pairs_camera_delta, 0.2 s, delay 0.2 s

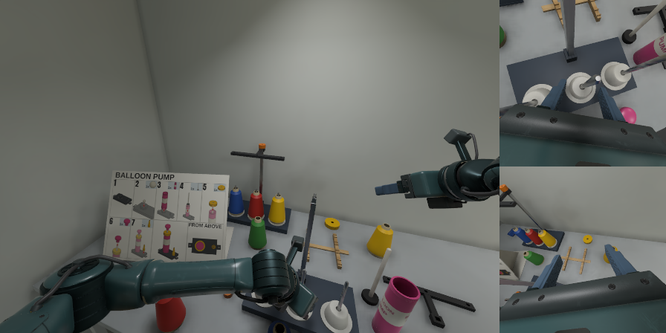R 358 56 461, -7 23 97, 100 -3 8, 80. L 119 313 469, 41 62 67, 66 31 -69, 60. Base. Head -5 24. Camera 558, 0 -91 -41

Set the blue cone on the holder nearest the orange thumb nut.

R: position x=+0 y=+0 z=+0 | L: position x=-33 y=-32 z=-57 rotation rx=+0.6 ry=+7.4 rz=+0.2 grip=+22 | base forward=+0 left=+0 turn_left=+0.0
